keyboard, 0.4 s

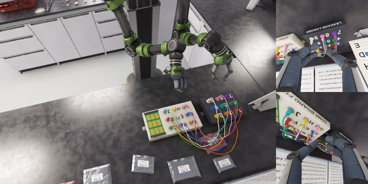R 211 744 462, 37 84 -40, 55 15 82, 20, tips 0 -19 145, 12 17 147, -12 18 146. L 437 742 519, 7 84 -53, 99 -14 -9, 20, tips 0 19 146, 12 -17 146, -12 -18 147. Base. Camera 920, -5 86 51, 100 6 0

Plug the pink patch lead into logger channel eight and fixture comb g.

R> a7 r5 w10 L> d1 r4 w11 x1
